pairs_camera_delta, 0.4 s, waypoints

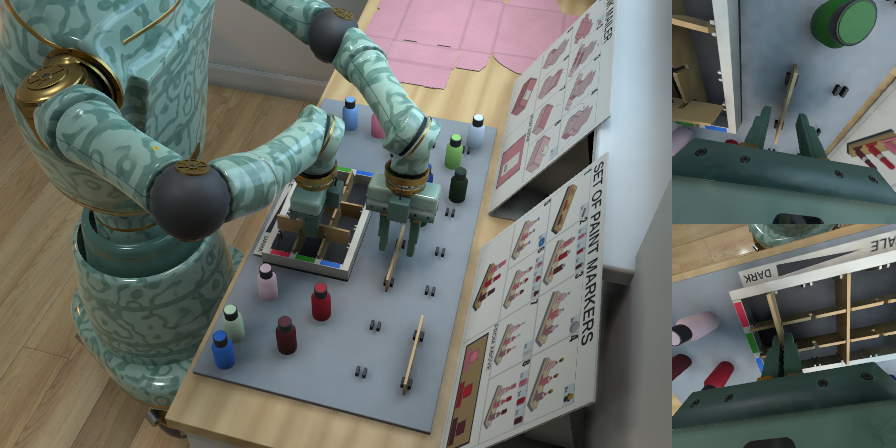R -39 7 1245, -4 66 75, 27 -71 65, 3. L 103 35 1230, -5 81 58, 96 21 -20, 36. Base. Camera 983, -1 -68 -74

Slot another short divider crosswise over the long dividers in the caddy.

R: position x=-1 y=+3 z=+1 rotation rx=+0.0 ry=+1.1 rz=+0.9 grip=-3 | L: position x=+0 y=+15 z=+16 rotation rx=-0.1 ry=+0.0 rz=-0.1 | base forward=+0 left=+0 turn_left=+0.0
